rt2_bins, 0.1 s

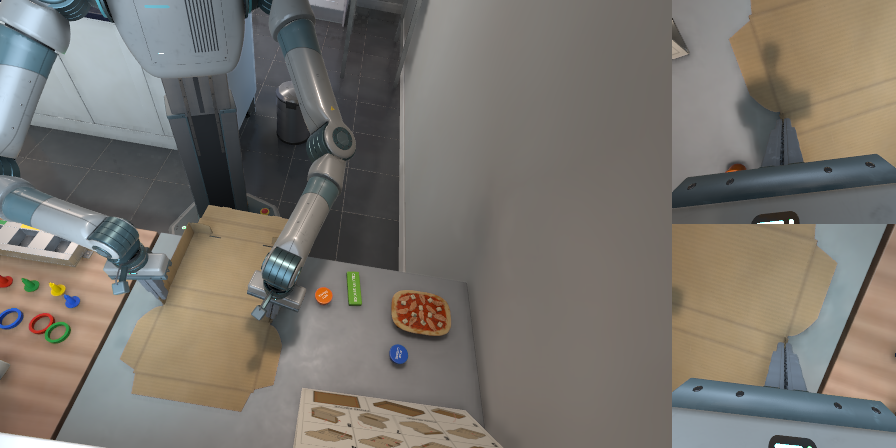R 563 -203 844, 5 9 -99, -33 -94 -10, 2. L 700 62 843, -5 -9 -99, -58 -81 10, 2. Base. Camera 1060 -6 1757, -52 29 -80, 34 93 12

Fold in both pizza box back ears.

0 128 133 128 127 125 155 255 124 125 129 126 126 101 255 128 128 128
